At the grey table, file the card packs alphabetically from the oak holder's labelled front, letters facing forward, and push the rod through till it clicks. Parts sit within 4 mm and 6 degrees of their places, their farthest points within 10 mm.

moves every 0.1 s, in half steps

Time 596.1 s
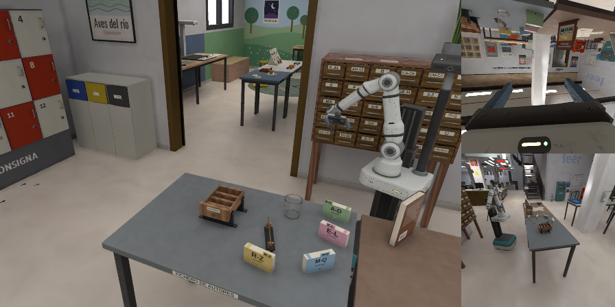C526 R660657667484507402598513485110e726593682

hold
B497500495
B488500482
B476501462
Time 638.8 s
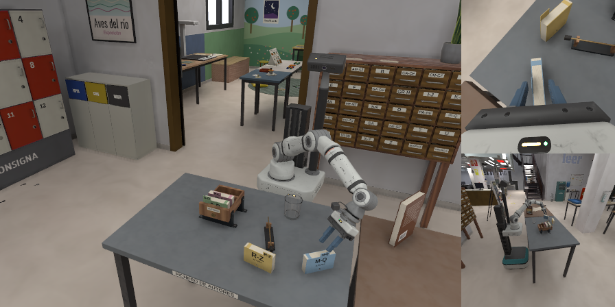C526 R593708474444581485474500596042e602638570

R480540493499498502497
R484544495
R491538498500500500497
R496528499
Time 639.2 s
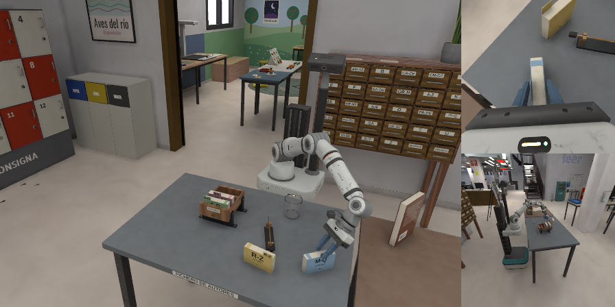C526 R589716473443581484473500596036e601641568

R498518499500500500497
R500508500
R502502501500500500497
hold
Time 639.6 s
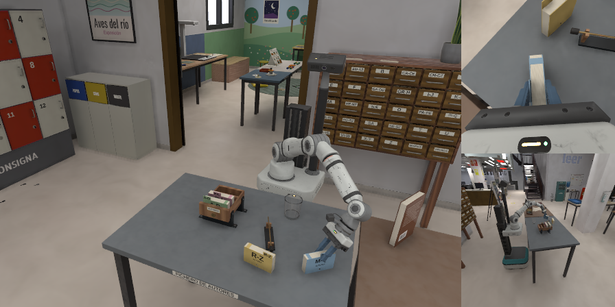C526 R589719473443581484473500596030e601642568

R500498500500500500497
hold
hold
R500498500500500500496
R500496500500500500508
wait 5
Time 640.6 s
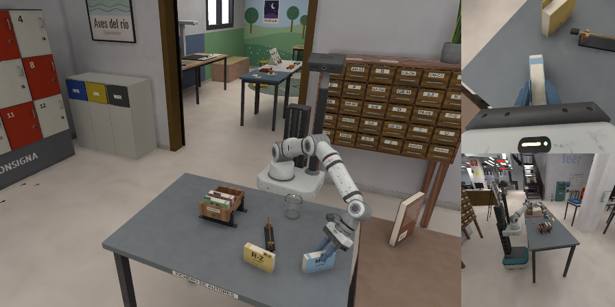C526 R589719473443581485473500596029e601642567

R500486503
R496470505
R487452513
R475440526500502500500
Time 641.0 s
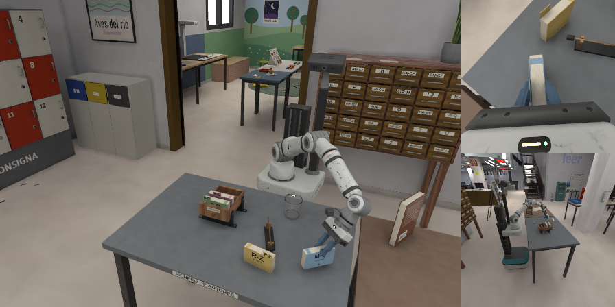C526 R588712474443581484473500596029e600639569

R456438544500506500500
R440442562500510500500
R428450574500512500500
R426456577500514500500
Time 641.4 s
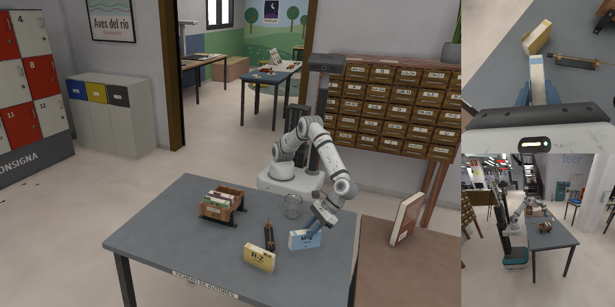C526 R575701487443581488480500598029e594624579

R423460577500516500500
R422462579502518501500
R422464579502518501500
R423466580500518500500
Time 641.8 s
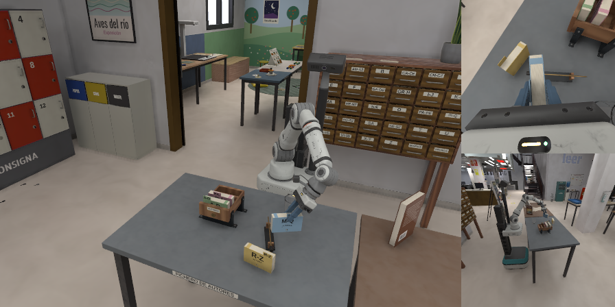C526 R558694503442581495491500600029e586612590

R423466580500520500500
R422466581500520500500
R422470579502520501500
R422470579502522501500
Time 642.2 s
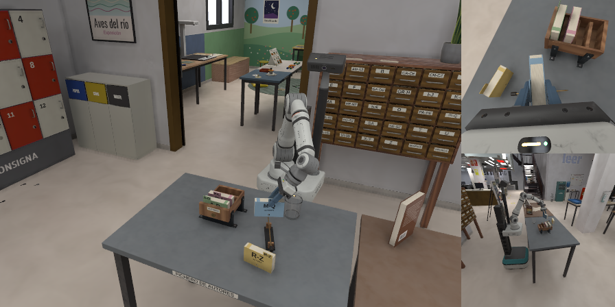C526 R542687520442581503506500600029e579604602

R422470579500522500500
R422472581500520500500
R422474581500520500500
R422474581502520501500
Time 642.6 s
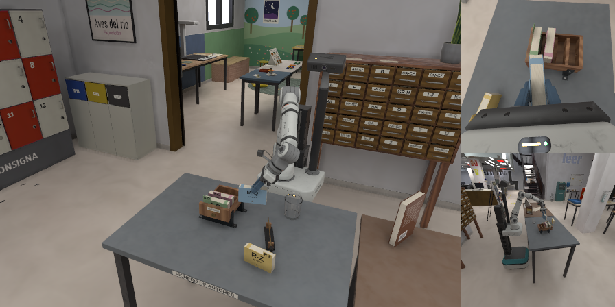C526 R526682536443581512521500598029e574598613

R421476580502518501500
R421478580502518501500
R422484581500516500500
R422492581500514500500
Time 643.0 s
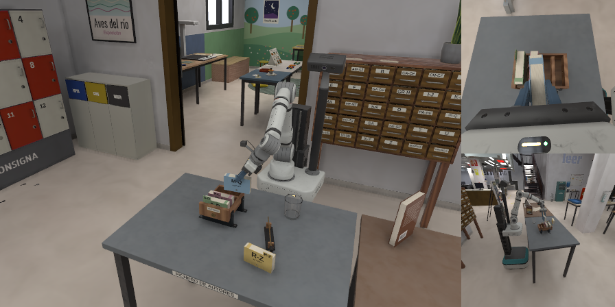C526 R509678553445581519532500595029e570595622

R427508575499514502500
R436526564502512501500
R458544541502508501500
R479550521502506501500
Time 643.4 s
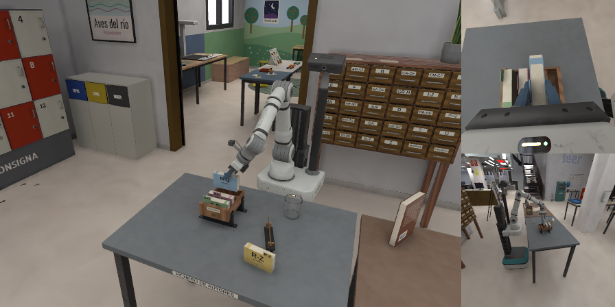C526 R497685565446581523539500592029e566594626

R495542506
R500528500
R500516500
R500508500
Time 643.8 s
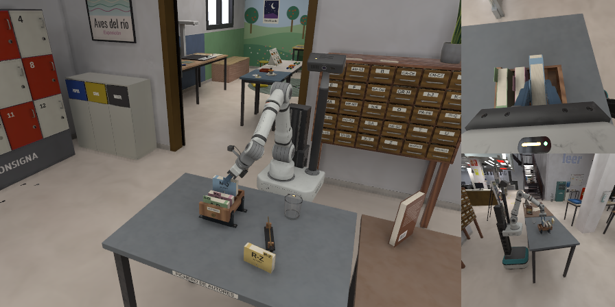C526 R497691565446581524540499592029e564596623

R500504500
R501502498
R502502501
hold
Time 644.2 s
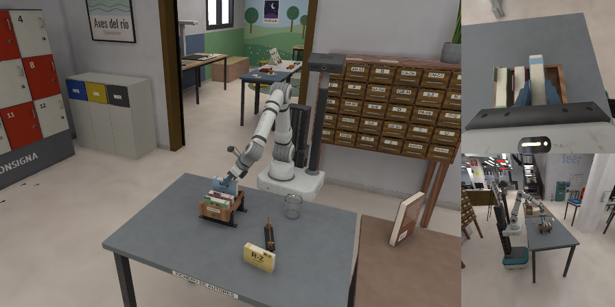C526 R497691565446581524540499592029e564596622

R500500500
hold
hold
hold
R501502498
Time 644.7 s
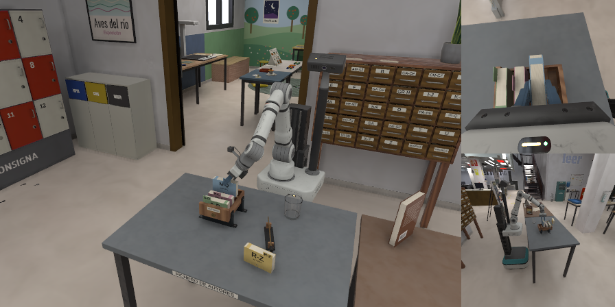C526 R497691565446581524540499592029e564596622

R501506498
R501508498
R500510500
R502514501
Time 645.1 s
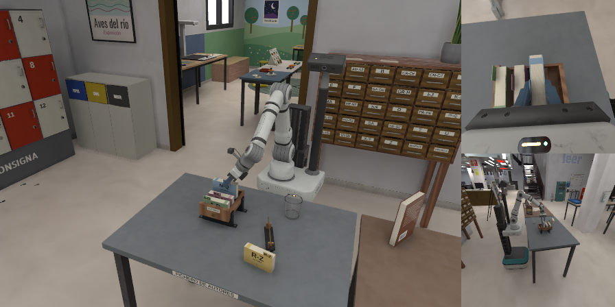C526 R497694565446581524540499592029e564596621

R502516501
R500520500
R500524500
R500532500
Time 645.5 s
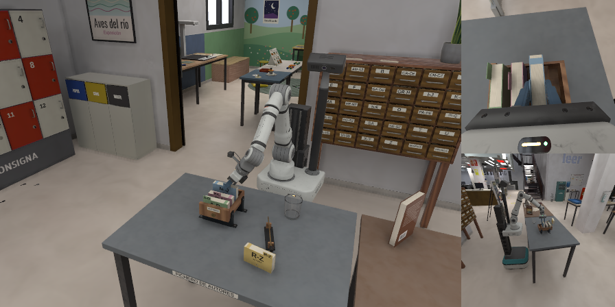C526 R497699565446581524540499592029e563597619

R500538500
R500532500
R500520500
R500508500
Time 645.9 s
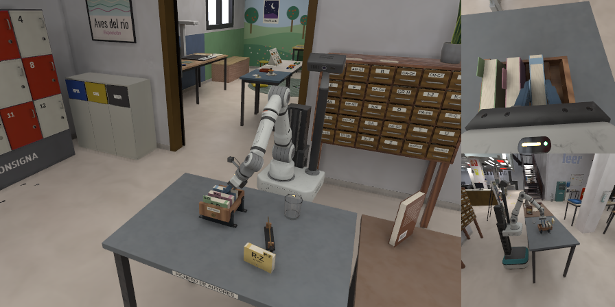C526 R497705565446581524540499592030e561599616

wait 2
R500502500500500500510
R502502501500500500509
hold
R500500500
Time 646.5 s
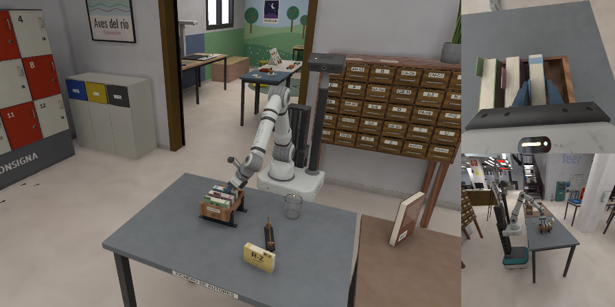C526 R497705565446581524540499592039e561599616

hold
hold
R500494500
R501480498
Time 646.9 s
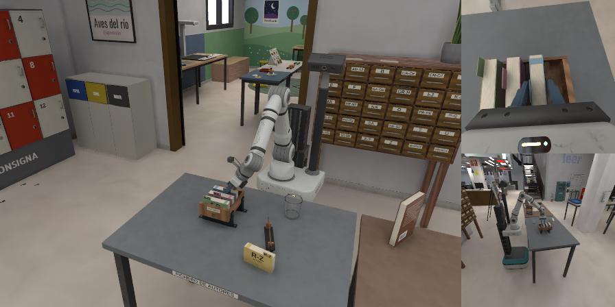C526 R497704565446581524540499592039e561599616

R502468494502492494500
R505462486507478485500
R507462478511466476500
R511462466514458473500
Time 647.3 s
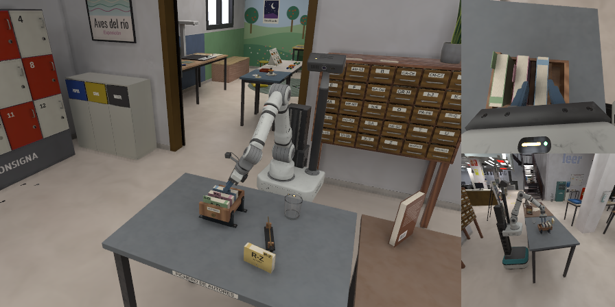C526 R498696561453586520523490597039e562597620

R513468457515452471500
R515474451512450471500
R516480447509450472506
R517486445508448473500
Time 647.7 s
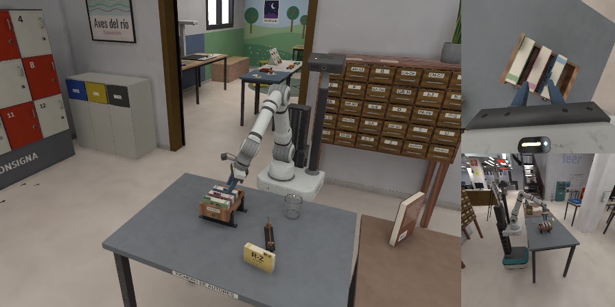C526 R502691551465593512485482597039e562597619

R517490442508448473500
R517494442505446474500
R517496442501446476500
R518498443500446477500
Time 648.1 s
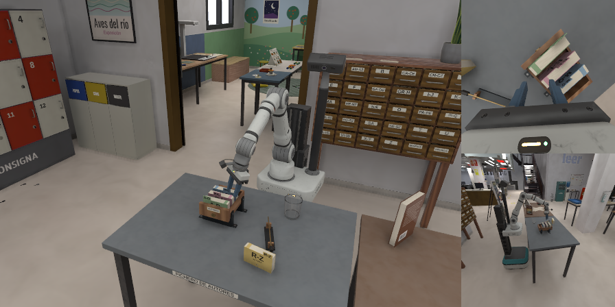C526 R505690539479598505447485583045e559600614

R518500443499446479500
R518504441497444480500
R518504443495444481500
R518506443493444480500
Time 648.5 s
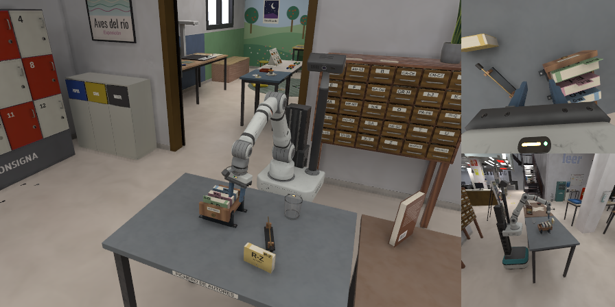C526 R509690527494600497417496556045e555604608

R518506443491444483500
R518508443489446484500
R521508443487446485500
R518510443484444485500
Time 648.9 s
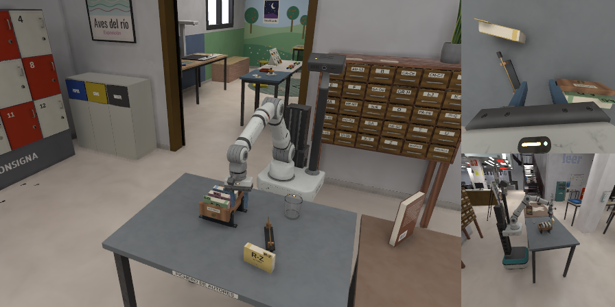C526 R513692515508599489402510520045e551609601

R518510443483444487500
R520512445481446488500
R520512445479448489500
R520514445477448490500
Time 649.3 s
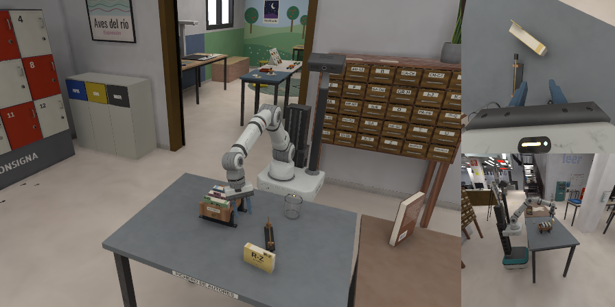C526 R517695503523596482404519479045e547616594

R520514445475448490500
R521516446473448492500
R520518447470448492500
R522518449469450494500
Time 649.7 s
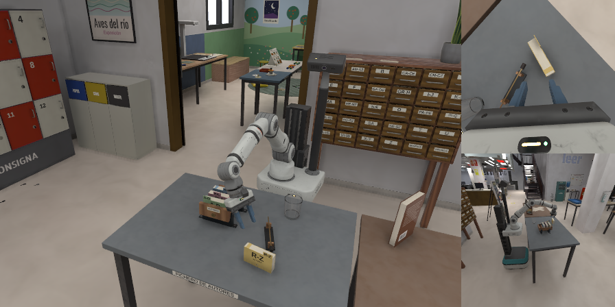C526 R522698492537590475420516442045e544624587

R521520450469452494500
R520520455469456494500
R516522462472464496500
R515518471477472497500
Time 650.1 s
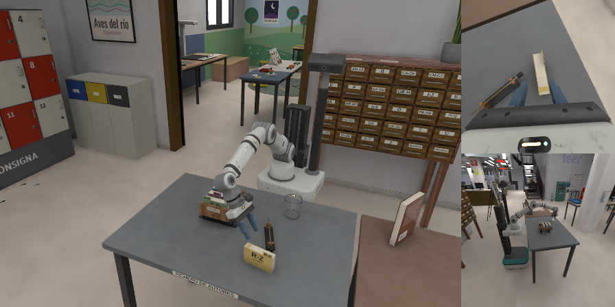C526 R526703483547583470441505420045e541632581

R514516478484482498500
R511516486493492500500
R507514490497498500500
R504508495
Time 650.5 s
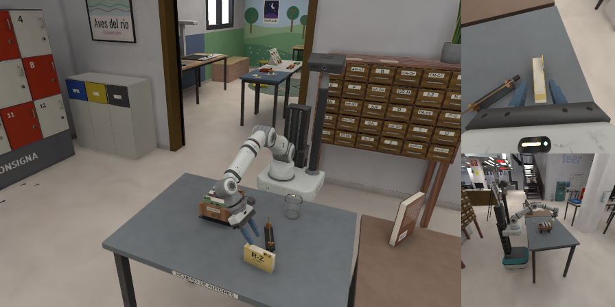C526 R528706480550581468446501416045e540636579

R501504498
R501502498
R503502500
hold
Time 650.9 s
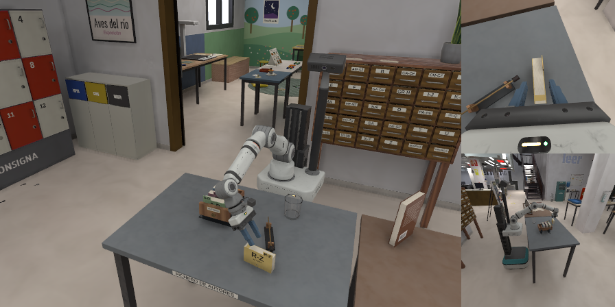C526 R528707480550581468446501416045e540636578

hold
hold
R504506498500500500497
R508514493500500500496
R516530489
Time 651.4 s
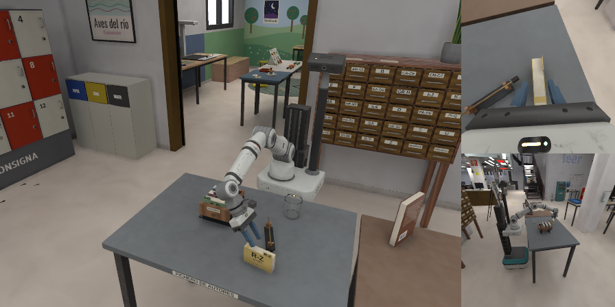C526 R529709479550581468446500416041e540637578

R518542486500500500497
R515546491
R508540493500500500497
R504526498
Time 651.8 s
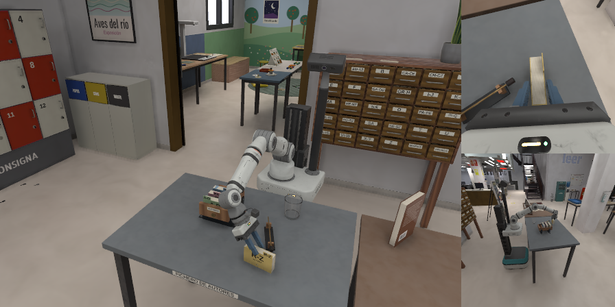C526 R532717477550581469446501416035e541640575

R503516500500500500497
R500508500
R499502502500500500497
hold
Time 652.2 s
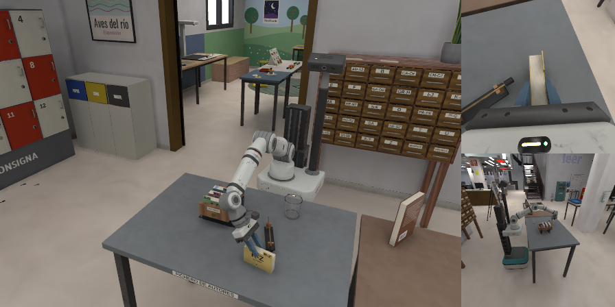C526 R532719477550581469446501416030e541641575

hold
R500498500500500500497
R500496500
R500486500
R500472500
R500450503
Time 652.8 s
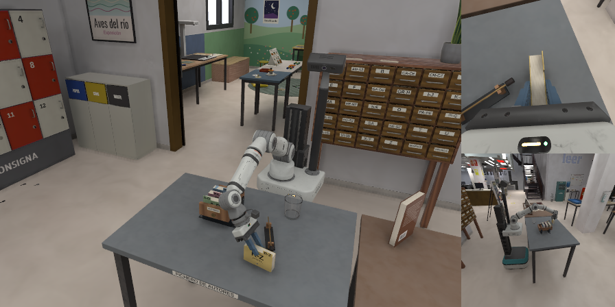C526 R532717477550581469446501416029e541640575

R498432509
R493416522
R488408539500498500500
R484416561
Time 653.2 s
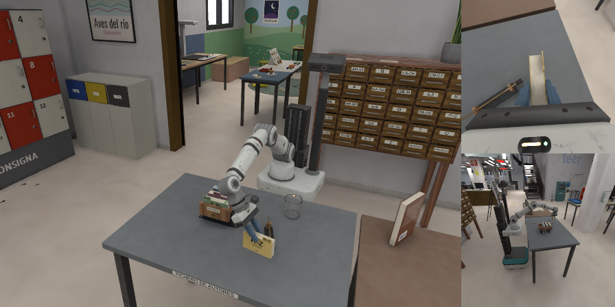C526 R531701481550581469446501416029e542632580

R480430578500496500500
R473444590500496500500
R471452596500494500500
R472460599500494500500
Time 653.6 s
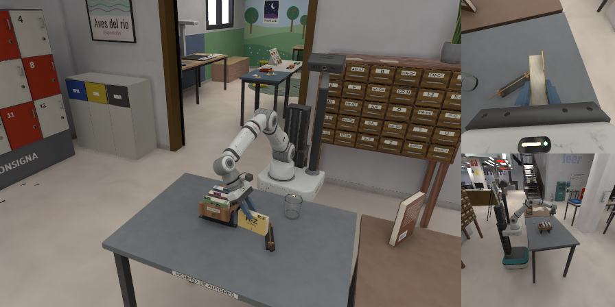C526 R525688498551581470449501414029e543619593

R472466602500494500500
R471470604
R469472602500494500500
R468476604500494500500
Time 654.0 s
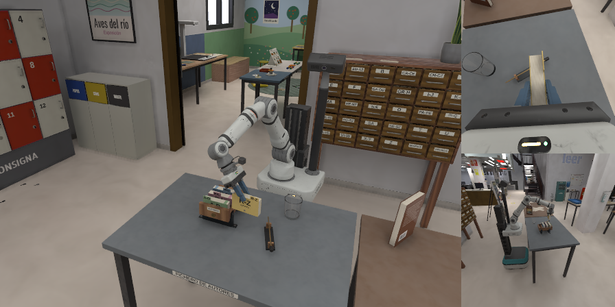C526 R519682519552581471451500413029e544609607

R469478605501494498500
R469480605501494498500
R469482605500494500500
R469486605500494500500
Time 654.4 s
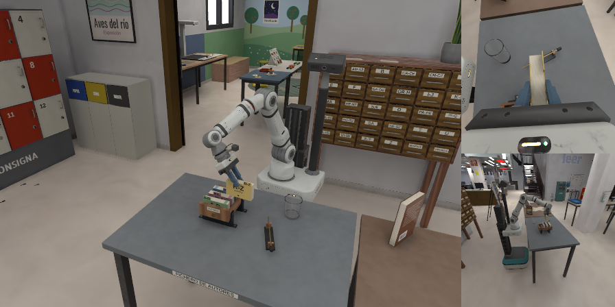C526 R513678541553580473455500411029e545602619

R468488607502494501500
R468492607
R468500604500496500500
R470518598501496498500
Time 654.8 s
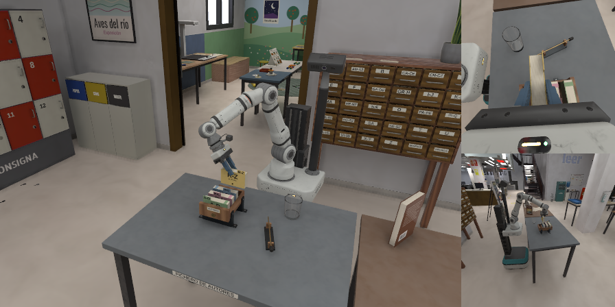C526 R506676563554581475457500410029e546598629

R474536586501496498500
R483550558500496500500
R491554531
R494548511
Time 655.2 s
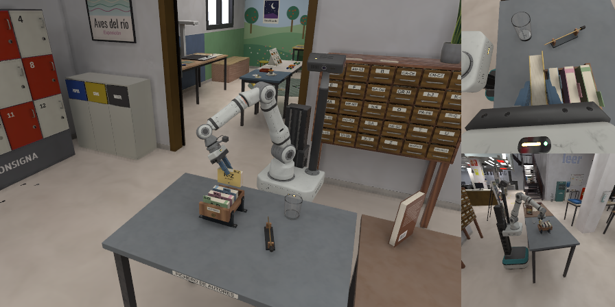C526 R503685576554580476459500409029e544599632

R498534503
R499518502
R500510500
R500506500
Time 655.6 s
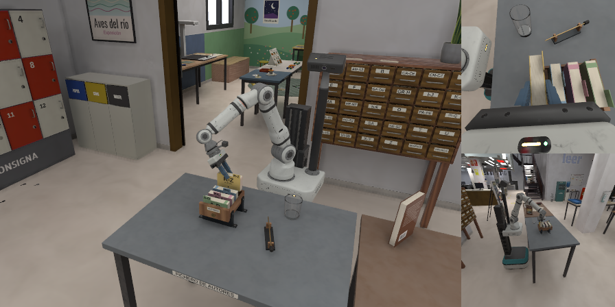C526 R502691576554581476460500409029e542600631

hold
R502500501
R500502500
hold
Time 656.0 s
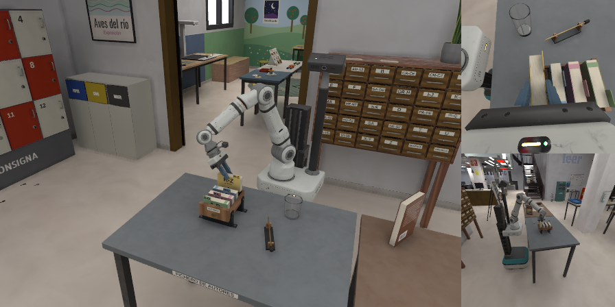C526 R502691576554581476460500409029e541600631

hold
hold
R500500500501498498500
R498504499
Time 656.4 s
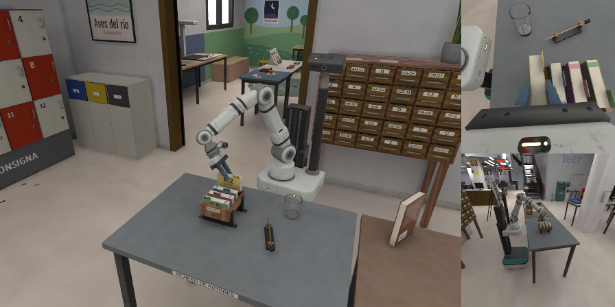C526 R502692576555580477460501408029e541600631

R498508499
R500510500
R502512501
R500516500
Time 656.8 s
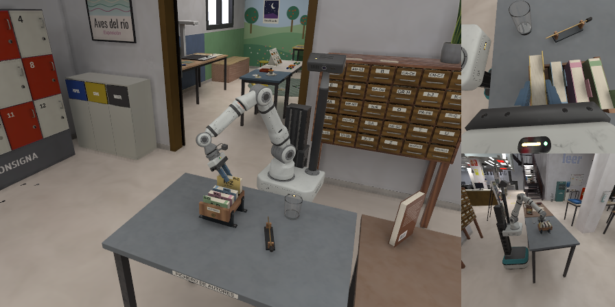C526 R502694576555580477460501408029e540601630

R499520502
R499526502
R500534500
R500538500
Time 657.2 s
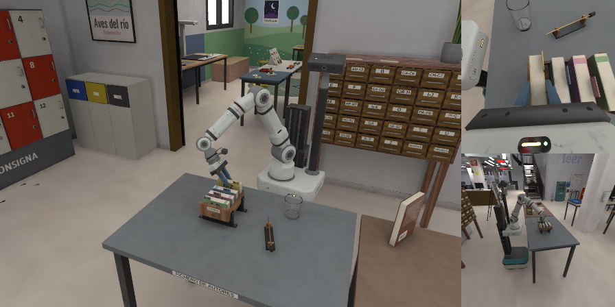C526 R502701576555580477460501408029e537602629

R500530500
R502520501
R500508500
hold
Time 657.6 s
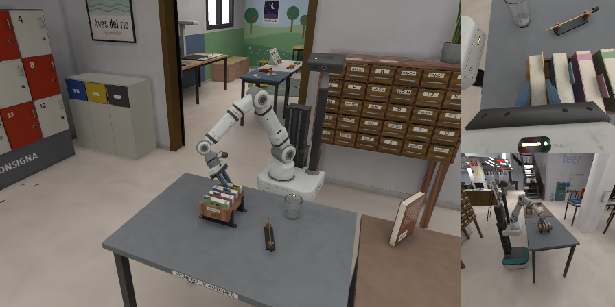C526 R502704576555580477460501408029e535604628

hold
hold
R502500501500500500509
hold
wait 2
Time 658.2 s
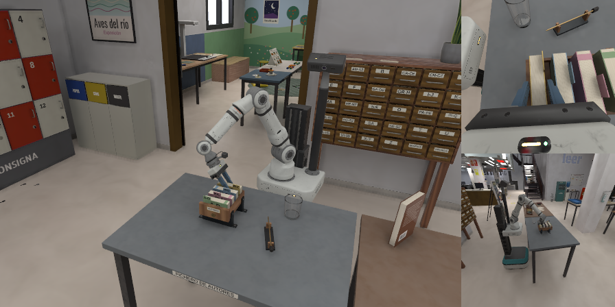C526 R502705576555580477460501408038e535604628

R500498500
R500486500
R500472500
R503450500
